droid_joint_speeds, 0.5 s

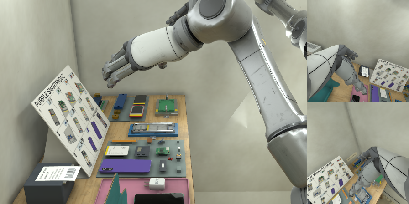R joints 28 98 7 130 -112 81 -55, 526 -353 421, 65 40 -65, 51 -86 -1, 104, tips 9 -10 133, 25 112 135, 7 113 135, -11 113 131. L joints 43 64 -4 131 64 -84 103, 615 264 440, 32 -71 -62, -89 -45 5, 104, tips 9 10 133, 25 -112 135, 7 -113 135, -11 -113 131. Torso joints 721. Base. Camera 519 1017 653, 8 -93 -36, -100 -7 -4

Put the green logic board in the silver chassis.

[0.01, 0.00, -0.01, 0.00, 0.00, 0.00, 0.00, 0.00, 0.000, 0.000, 0.000, 0.000, 0.000, 0.000, 0.000, 0.000, 0.000, 0.000, 0.000, 0.000, 0.00, 0.00, 0.00, 0.00, 0.00, 0.00, 0.00, 0.00, 0.000, 0.000, 0.000, 0.000, 0.000, 0.000, 0.000, 0.000, 0.000, 0.000, 0.000, 0.000, 0.000, 0.028, -0.017, 0.151]
